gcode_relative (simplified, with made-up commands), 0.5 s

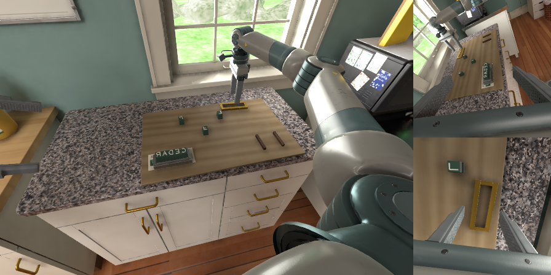R 696 -577 71, 0 0 -100, 91 -43 -1, 74. L 527 101 299, -3 -89 -46, -92 21 -34, 128. Base. Camera 125 -45 548, 60 -39 -70, -54 -84 0

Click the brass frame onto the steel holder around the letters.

T1 G91 G1 X0.1 Y0.6 Z-19.3
